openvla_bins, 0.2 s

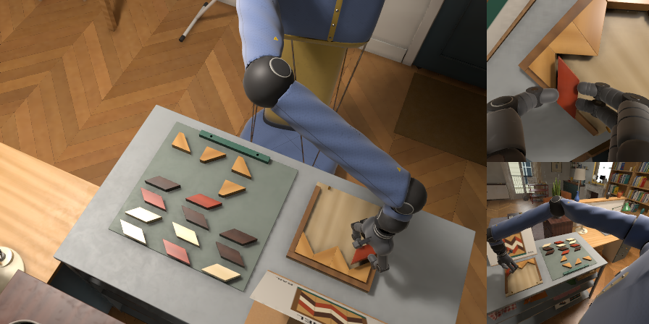R 375 270 1393, -2 49 87, -35 -82 45, 28, tips 0 -26 159, 15 24 160, -15 24 160. Camera 1411, 2 -48 -88

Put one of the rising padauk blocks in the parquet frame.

129 129 129 128 128 128 23 128 128 128 128 128 128 128 128 128
